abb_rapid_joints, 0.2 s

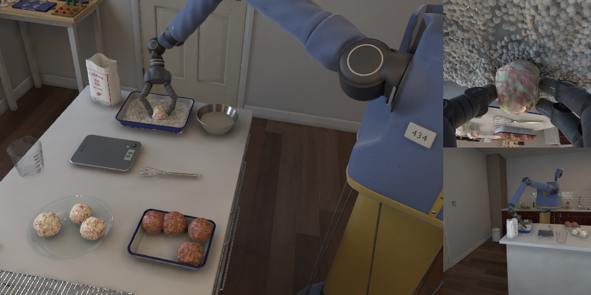R joints 47 113 -135 69 44 65 -22, 30 -991 953, 49 44 -76, -67 74 -1, 49, tips 0 -35 176, 15 36 178, -15 36 178. Torso joints 805. Base. Camera 1088 -60 1890, -67 -40 -62, -55 83 6
MoveAbsJ [46.9,113.4,-135.2,69.0,44.2,65.5,-21.7], vmax, fine, tool0;
g_MoveTo 48.5;
Set_thumb [0.0,-35.3,176.4];
Set_index [15.2,35.9,177.8];
Set_middle [-15.2,35.6,178.1];
Set_torso [805.2];
Set_base [0.0,0.0,0.0];

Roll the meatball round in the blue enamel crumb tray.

MoveAbsJ [39.6,113.6,-130.2,71.6,41.3,62.5,-24.9], vmax, fine, tool0;
g_MoveTo 33.8;
Set_thumb [0.0,-32.5,176.0];
Set_index [15.2,33.1,177.2];
Set_middle [-15.2,33.8,177.2];
